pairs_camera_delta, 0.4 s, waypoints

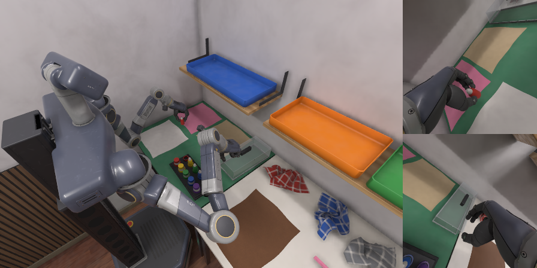R 125 106 948, 6 72 70, 82 -43 37, 33, tips 15 23 125, 23 71 125, 6 71 125, -10 40 66, -21 39 60. L -121 -93 1280, 6 72 70, -97 20 -13, 17, tips 15 -29 125, 24 -61 126, 6 -61 125, -10 -42 56, -22 -42 51. Base. Camera 915, -6 -72 -69

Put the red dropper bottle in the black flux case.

R: position x=+0 y=+0 z=+0 grip=+1 thumb thumb_x=+0 thumb_y=+0 thumb_z=+0 index index_x=+0 index_y=+0 index_z=+0 middle middle_x=+0 middle_y=+0 middle_z=+0 ring ring_x=+0 ring_y=+0 ring_z=+0 little little_x=+0 little_y=+0 little_z=+0 | L: position x=+7 y=+37 z=-42 rotation rx=-0.4 ry=+2.5 rz=+2.9 grip=-15 thumb thumb_x=+2 thumb_y=-12 thumb_z=-3 index index_x=-1 index_y=+8 index_z=-3 middle middle_x=+0 middle_y=+5 middle_z=-1 ring ring_x=+0 ring_y=-1 ring_z=-1 little little_x=+1 little_y=+1 little_z=+0 | base forward=+0 left=+0 turn_left=+0.0
